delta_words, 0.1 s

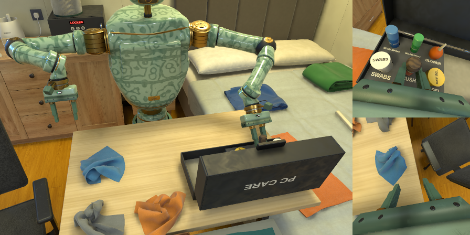R -422 616 834, 5 96 -26, -98 0 -21, 60. L 338 716 802, 19 71 -67, -96 0 -27, 24. Base. Camera 811, 0 59 81, 100 0 0

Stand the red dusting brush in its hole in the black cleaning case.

R right 0 tipaway 0 L down 6 close 5 B500500500
